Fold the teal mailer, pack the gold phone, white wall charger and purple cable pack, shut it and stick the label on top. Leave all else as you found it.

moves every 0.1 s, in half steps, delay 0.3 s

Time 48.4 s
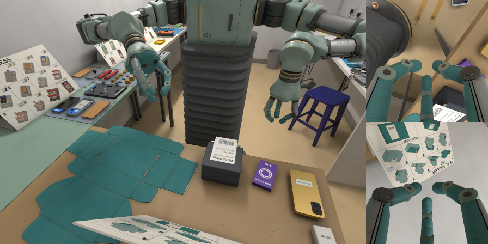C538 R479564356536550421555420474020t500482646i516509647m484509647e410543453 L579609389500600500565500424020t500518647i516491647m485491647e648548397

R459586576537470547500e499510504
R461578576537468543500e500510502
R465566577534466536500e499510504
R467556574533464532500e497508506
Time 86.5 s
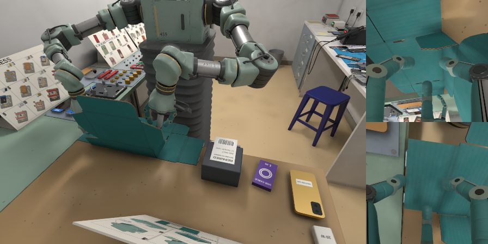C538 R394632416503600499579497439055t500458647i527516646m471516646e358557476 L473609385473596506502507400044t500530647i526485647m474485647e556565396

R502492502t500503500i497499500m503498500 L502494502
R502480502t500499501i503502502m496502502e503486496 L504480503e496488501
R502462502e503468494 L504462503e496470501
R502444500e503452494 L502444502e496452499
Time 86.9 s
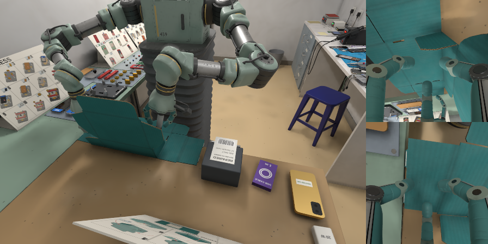C538 R394632416503600499579497439038t500471646i523513645m478513645e358557476 L473609384473596506502507400044t500530647i526485647m474485647e556565396

R502438502m498501500e501446494 L502440502e496446497
R502446502e503452494 L502446502e496452499
R502450502e503454494 L502450500e496454499
R504456503e505460495 L502456502e496458501
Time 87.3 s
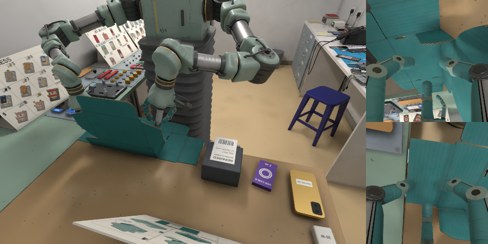C538 R394626416503600499579497439042t500471647i525514647m475515647e358551476 L473603385473596506502507400044t500530647i526485647m474485647e556560396

R504466501e505464495 L502466502e497466504
hold
hold
hold
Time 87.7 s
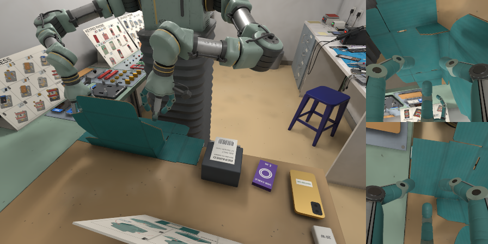C538 R394616416503600499579497439043t500470647i525515647m474515647e358541477 L473593384473596506502507400044t500530647i526485647m474485647e556550396

hold
R500494502
R502494502500498500500 L504496503
R515494496500480502500 L518510515497488495500
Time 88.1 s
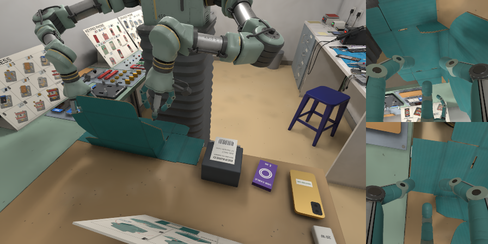C538 R395615416503600499579497439043t500470647i525515647m474515647e358539476 L473592385473596506502507400044t500530647i526485647m474485647e556548396

R532492489500456502500 L537528531494472489500
R552488480497430504500 L557548548491454484500
R561486474497416504500 L567558558487442484500
R567486473497408504500 L563564570484438487500
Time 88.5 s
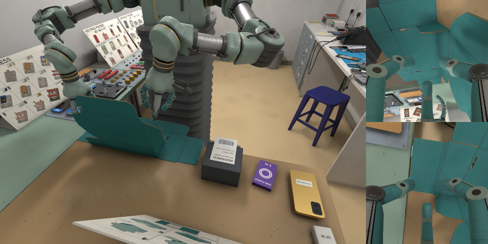C538 R395614416503600499582497442043t500470647i525515647m474515647e358539476 L473592385474596505504506400044t500530647i526485647m474485647e557548396

R567486473499406504500 L552566578479438490500e509538518
R567492473499406504500 L528566588476446496500
R568502471500406502500 L500562595473458502500
R572522470500406502500 L473556597472472507500
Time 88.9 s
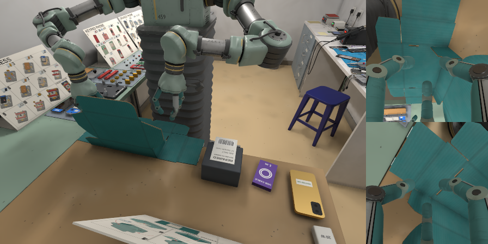C538 R405613411502600499599498490043t500470647i525515647m474515647e363540468 L485603395485598490538496408044t500530647i526485647m474485647e564550398

R578540469500408502500 L455550596472484511500
R581558467500414502500 L450548593472490511500
R581570467500420500500 L450548591474492512500e411590558
R574572470498428500500 L459554572474494512500e436584564
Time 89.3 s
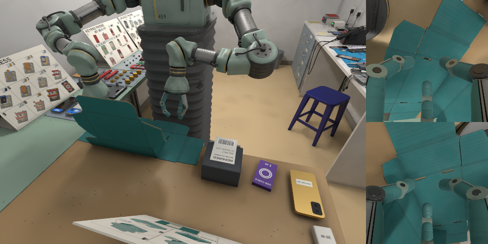C538 R419614405500600500586500551043t500470647i525515647m474515647e372544457 L487616411490595470563482424044t500530647i526485647m474485647e557561402

R567566475498436500500 L474562548476496512500e466566557
R545552483498456500500 L488562524476498508500e485540540
R523540494 L496558513481500507500
R504530499 L494538497485500506500
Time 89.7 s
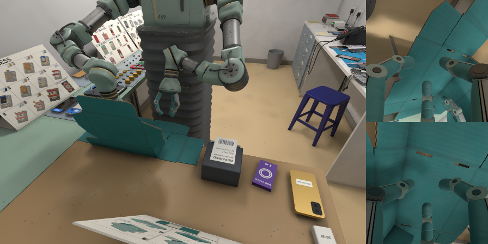C538 R433627399500600500548500588043t500470647i525515647m474515647e386555449 L477626427485587453569474432044t500530647i526485647m474485647e540578412

R500528502 L491516480489500504500
R500520502 L487500467489500502500
L488494463491502503500
L493482468499504504500
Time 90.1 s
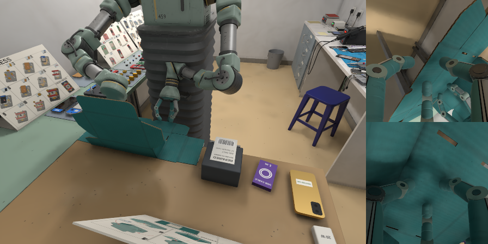C538 R439636396500600500530500596043t500470647i525515647m474515647e393561447 L475637430482579441571469436044t500530647i526485647m474485647e538585419

Ri501500501 L498460477509508506500
Rt500499500 L497442479521510510500e521430439
Rm499499501 L495432469527512511500i498501499
L489432456523512510500i495502498
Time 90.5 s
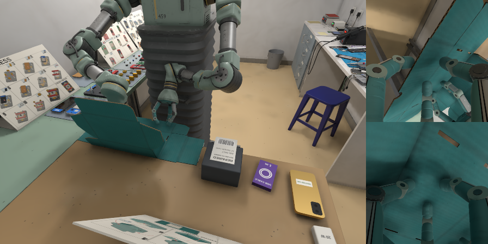C538 R439636396500600499530500596043t500471646i526515646m474516646e393561447 L473636423479575437571467437044t500530647i526485647m474485647e537581415

Rm499499501 L483438444517510509500i491504497
L478454435i489504497
Ri502500502m499500502 L476470429i487504497
Rt500500501 L474490427498500502500i486504497
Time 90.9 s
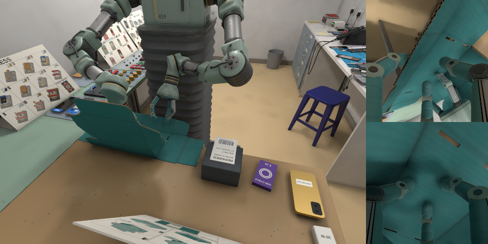C538 R439636396500600500530500595043t500470646i525515646m474515646e393562447 L472626418471582450567481429050t500530647i534482648m474485647e542567404

Rm499501502 L475506431496500501500i486504497
Rm499502502 L481514444i487504497
Ri503502502 L487514459
Rm499503502 L494510477498500502500
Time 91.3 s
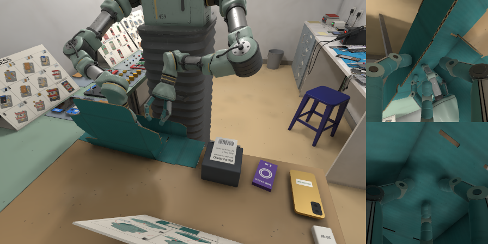C538 R440636396500600499530501595043t500469647i525514646m474513646e393562447 L468620406468583454566485426047t500530647i530484647m474485647e545556398

hold
Li497502499
Rm498504501 Li499502500
Rt500500499 L498500498i500502500
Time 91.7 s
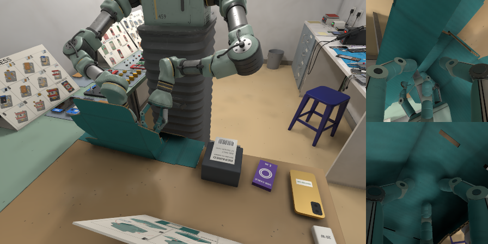C538 R440636396500600499530501595042t500470647i525514646m474513647e393562447 L465623398467582453566484426041t500530647i521486645m474485647e545555398

Ri503502501 Li501502501
Rm498504501 Li502501501
Ri504503502m498505501 Li503501501
Li504501501
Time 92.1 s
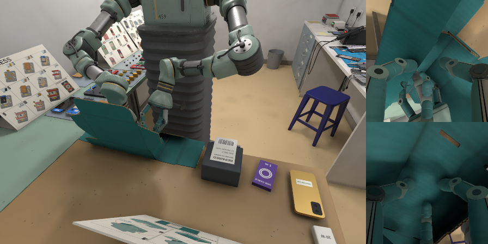C538 R440636396500600499530500595042t500470647i525514646m474514646e393562447 L465623398467582453566484426041t500530647i520486645m474485647e546555398

Rm498505502 Li504501501
Li505501502
Ri505503503 Li506500502
Rm498506502 Li507500502
Li507500502
Li508500502
Ri506503503
Li509499502
Rm498506502
Li510499502
Li510499503
Rm498507502 Li511499503
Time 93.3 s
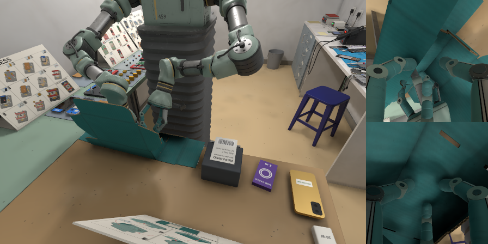C538 R439636396500600500530500595043t500470646i525515646m474514646e394561447 L465623397466582453566484426042t500530647i523486646m474485647e545555398

Ri507503502
Li511499503
Ri507503503 Li512499503
hold
Li509498502
Ri507503503
Rm497506502 Li504499501
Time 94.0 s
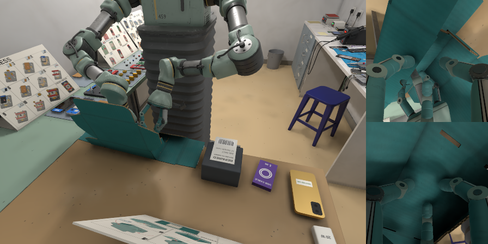C538 R440636396500600499530500595043t500470646i526515646m475515646e394561447 L465623398467582453566484426045t500530647i528486647m474485647e545555398

Li503499500
Li502499500
Ri508503503 Li501499500
Rm496506502 Li500499500
Li499499500
hold
Li498500500
Li497500500
hold
Li496500500
Rm495506502 Li496500500
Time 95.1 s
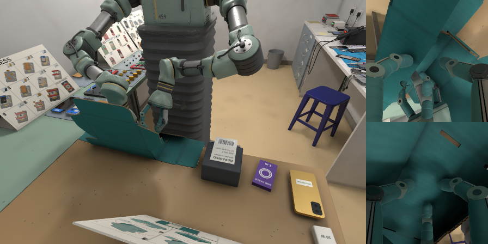C538 R440636396500600500530500595043t500470646i526515646m475515646e394561447 L465623398467582453566484426046t500530647i529484647m474485647e546555398

Ri509503503 Li495500500
hold
Li495500500
Li495501500
hold
Li495501499
Rm494506502
Ri509504503
hold
Ri510504503
L499496504i497502499
L505486519e496494497
L510480538500498500500
L517480556502498500500
Rm493506502 L522488565502498498500i499501500
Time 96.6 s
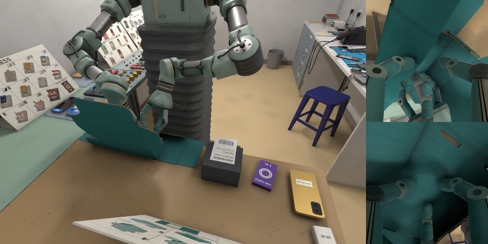C538 R440636396500600500530500595043t500470646i525515646m475515646e394561447 L465623398467582453566484426044t500530647i525484647m474485647e546555398

L525496567501496494500
Ri511503503 L532498562498492487500i501500501
L553492546498488477500i502499501
L571482522498486473500i502499500
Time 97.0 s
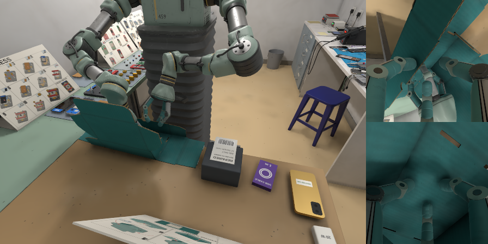C538 R440636396500600500530500595043t500470646i525515646m474515646e394561447 L468620407467582454566485427042t500530647i523486646m474485647e545556398

L577480501505490481500i502499500
L569484489510494488500
L542490489
Ri511504503m494505502 L517494495
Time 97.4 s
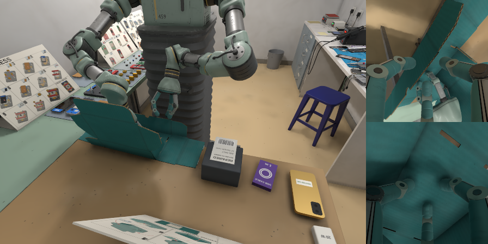C538 R440636396500600500530500595044t500470646i525515646m474516646e394561447 L478618416480585451569477431043t500530647i525485647m474485647e542560400

Rm494504503
Ri511504503
L498498502500500500500
hold
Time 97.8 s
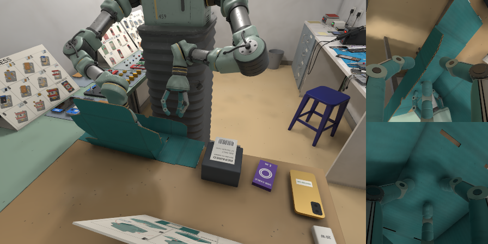C538 R440636396500600500530500595044t500470646i526515646m474516646e394561447 L487617414486588455569476432044t500530647i526485647m474485647e550556398

R497512508 L509498497506504499500
R497502508500504502500m493503502 L536496482519514495500
R494494513 L554500467534524492500
R487496530500496500500i509504503m494503502 L554516456544532493500
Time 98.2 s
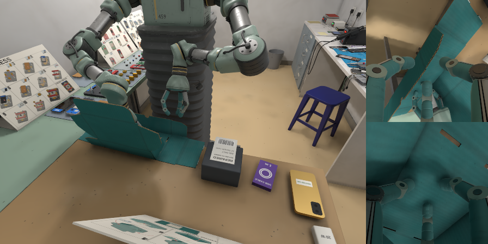C538 R440636396501600500530500595044t500470646i526515646m474516647e394561447 L487617414486588455569476432044t500530647i526485647m474485647e550556398

R480502543500488500500i505503502 L542536458549536496500e592450509
R481510539500488500500i501502501m504498499 L521554463547534498500
R490518525i501502501m506497498 L499562467542528501500
R494518513i502503501m506497498 L474548473528518501500
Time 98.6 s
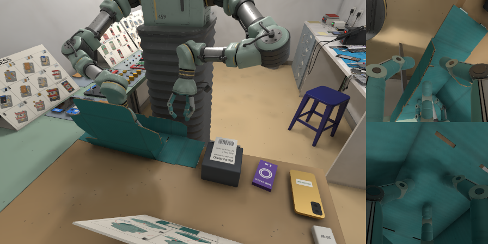C538 R439636397500600500530500595053t500470646i533517649m469518649e392561448 L495618409486596474559487420044t500530647i526485647m474485647e567548398

Ri502505501m505498498 L455522476
Ri502505501m505498499 L451498465501506496500
R497516508i501506501 L458488450497508491500
L456486448493520491500
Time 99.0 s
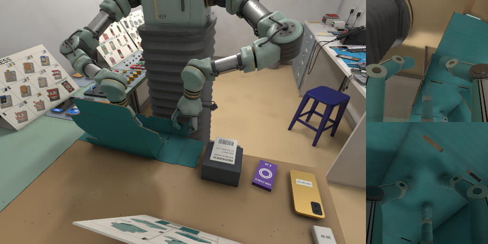C538 R437636402500600499525501597047t500470646i529513647m471516647e388561451 L497629403484599504543511410044t500530647i526485647m474485646e571546399

Ri501507502m504498500 L447490456491536492500
Ri500507502 L439494475490556496500
Ri499507502 L437496491490570498500i498501499
L436500505493574503500i497501499
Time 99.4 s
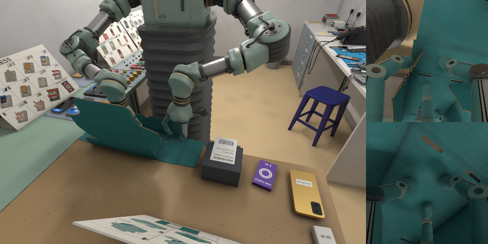C538 R437636402500600500525500597046t500470646i529513646m473515646e389562451 L488628394488599505537509408045t500530647i527484647m474485646e560544396

Ri498508502m505498499 L438502516497572508500i497501499
Ri498508502 L443504525505558519500
Ri498508502 L444506533515542531500
Ri499508502m502499500 L455508539529530545500i498501500
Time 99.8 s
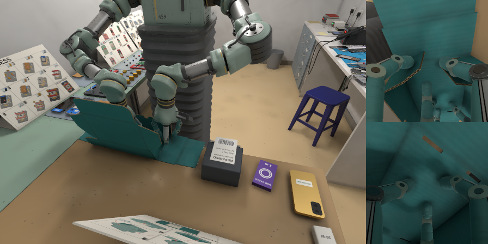C538 R437636402500600500524500597046t500470646i529514646m473515646e388562451 L477628391491600503496503400045t500530647i527485647m474485646e547545394

Rt500500501 L468510543537524557500
Ri500508503m500500501 L485510540535522559500
Rm499500501 L493510539527522555500
L497506528516516537500
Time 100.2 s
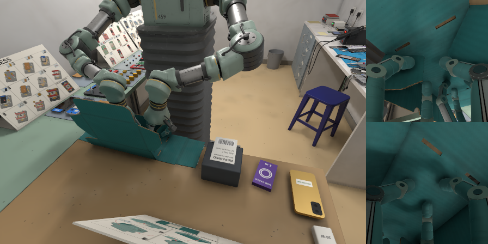C538 R436636401499600500525500597041t500470646i526514646m477514646e388561451 L465629397476596517464508407044t500530647i526485646m474485646e546552396

Rm498500501 Li500499501
Rt500499500m497501501 L499498492494496489500i500498501
L504498474484486465500
Rm496501501 L511498461472478449500i501498500
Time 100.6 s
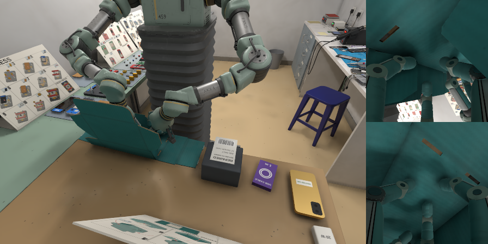C538 R436636401499600500525501597041t500471647i526515646m477514646e388561451 L463631405450577539449510415043t500530647i525487646m474485646e556565404

L522498455465474441500
Rm495501502 L531480461463476445500
L535456472467480456500i501499500
Rm495502502 L532430489478486472500
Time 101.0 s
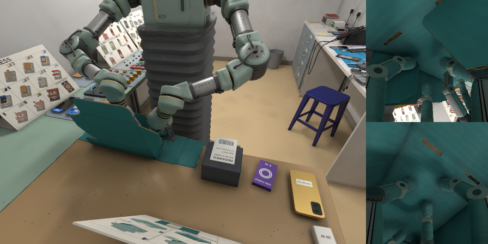C538 R436636401499600500524501597041t500470647i525515646m477514646e388561451 L464631401462588529457511411043t500530647i525485647m474485646e551559400

Rm494502502 L526414502489492484500i500501500
Ri502508503 L518410511i500501500
Rm493502502 L512418512499498496500
L507446509
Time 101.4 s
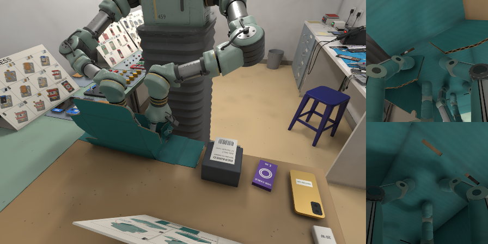C538 R436636401499600500524500597042t500470647i525515646m476514646e388561451 L470625394487599506471502404044t500530647i526484647m474485646e545545394

Rm493503502 L501474506
Ri503509502m493503502
Rm492503502
hold
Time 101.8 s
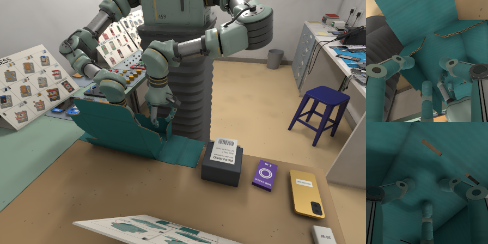C538 R436636401499600500525500597042t500470647i525515647m476514646e388561451 L473610396491600503473500404044t500530647i526485647m474485646e546533391

hold
Ri504508503m491503503
L502496502
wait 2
Rm491503503 L502498502
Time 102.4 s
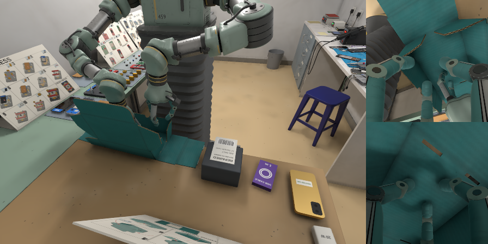C538 R436636401499600500524501597042t500470647i525515646m475515646e388561451 L473609396491600503473501404044t500530647i526485647m474485646e546532391

Rm490503503
Ri505508503
L510502504497492504500
L529512509488472510500
Rm490504503 L552524519481450517500
Rm489504502 L569532526475436526500
L576536529476428532500
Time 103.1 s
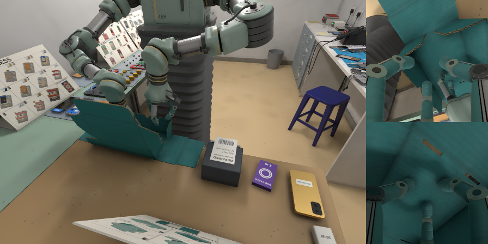C538 R436636401500600500524500597043t500470647i525515647m475515646e388561451 L473609396490599503475500403044t500530647i526485647m474485646e547532391

Ri506508502 L578538530477426541500
L576538529480426545500
Rm491503503 L577538527481430552500
Rm491503503 L575540527482434556500
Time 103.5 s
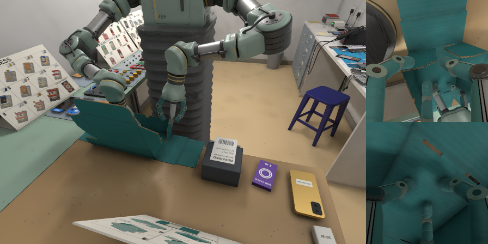C538 R436636401500600500525501597044t500470647i525515647m473515646e388561451 L484615400478596483513485402044t500530647i526485647m474485646e563540395

L569542524482442558500
Rm491503503 L561544523480452557500
Ri505508503 L543550520475464553500
L524554516468474547500e528562588
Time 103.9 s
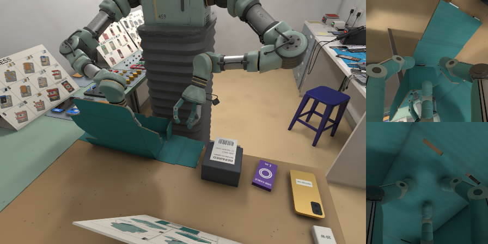C538 R436636401500600500524500597045t500470647i526515646m473515646e388561451 L499623404463583458561487422044t500530647i526485647m474485646e586558412

Ri504508503 L512558514464480543500e498566569
L502564513458486542500e477574563
L496564511456490541500e461580562
Rm491503503 L489542496469496529500
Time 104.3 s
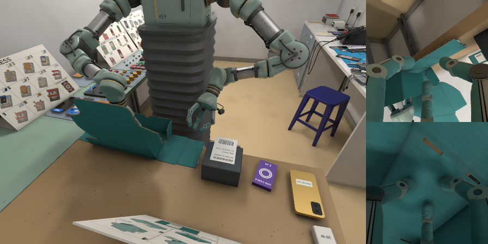C538 R436636401500600499524501597044t500470647i526515647m474515646e388561451 L508632407452559435581502442044t500530647i526485647m474485646e599570432

L484516475
L482498452494500499500
Rm492504503 L481494446494502489500
L491482456476512463500
